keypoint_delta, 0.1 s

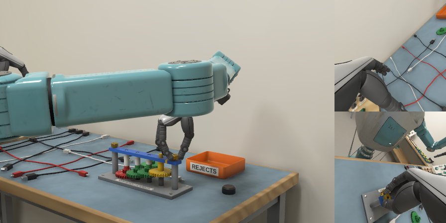R 17 280 1012, 0 100 1, -100 0 6, 7, tips 13 35 124, 24 58 125, 6 58 125. L -448 170 1288, 0 100 0, -62 0 -78, 96, tips 15 12 123, 21 -106 124, 4 -106 125. Base. Camera 375, 0 17 98, 100 1 0

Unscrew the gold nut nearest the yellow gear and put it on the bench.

R500500500493500500508500495t501518493i498492497m499490495 L500500500 B500500500
